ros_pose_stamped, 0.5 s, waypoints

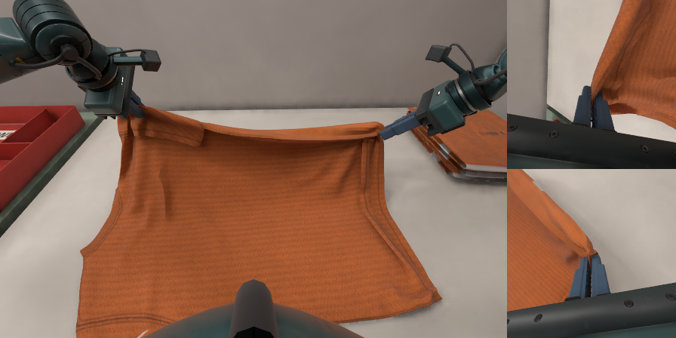R 518 -287 972, 35 50 -79, 82 -58 -1, 4. L 549 245 1005, 56 0 -83, -83 1 -56, 4. Base. Head 0 43. Camera 113 0 1242, 73 0 -68, 0 -100 0
right_pose: {position: {x: 0.5181, y: -0.2865, z: 0.9716}, orientation: {x: -0.840, y: -0.434, z: -0.287, w: 0.151}}
right_gripper: {position: 0.0043}
left_pose: {position: {x: 0.5490, y: 0.2446, z: 1.0054}, orientation: {x: -0.672, y: 0.679, z: -0.208, w: 0.210}}
left_gripper: {position: 0.0040}
base: {forward: 0.0000, left: 0.0000, turn_left: 0.000}
head: {pan: 0.001, tilt: 0.751}

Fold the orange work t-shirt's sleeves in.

right_pose: {position: {x: 0.5176, y: -0.2867, z: 0.9721}, orientation: {x: -0.840, y: -0.434, z: -0.288, w: 0.151}}
right_gripper: {position: 0.0026}
left_pose: {position: {x: 0.5483, y: 0.2447, z: 1.0060}, orientation: {x: -0.672, y: 0.679, z: -0.208, w: 0.211}}
left_gripper: {position: 0.0035}
base: {forward: -0.0010, left: 0.0000, turn_left: 0.000}
head: {pan: 0.001, tilt: 0.748}
